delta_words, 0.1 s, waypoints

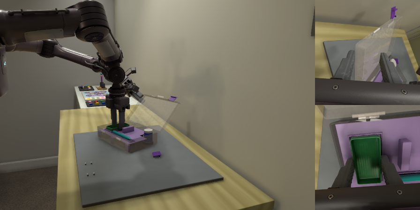R -161 313 998, 0 100 0, 67 0 -75, 45. L -73 227 1136, 72 48 -50, -12 -62 -77, 42. Base. Camera 375, 0 22 97, 100 -1 0

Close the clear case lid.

R down 1 tipaway 0 open 7 L right 0 tipaway 0 close 1 B500501500
